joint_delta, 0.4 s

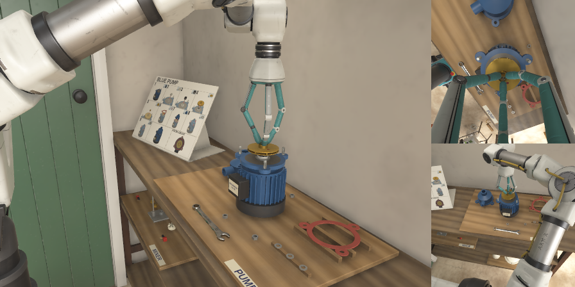R joints 125 20 -115 90 120 -78 115, 629 -50 201, 0 0 -100, 58 -81 0, 11, tips 0 -11 200, 10 6 200, -10 6 200. Torso joints 303. Camera 176 -742 460, 40 86 -31, 91 -42 1

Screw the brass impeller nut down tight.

R499500500499500500500553t500540479i453473469m546473470
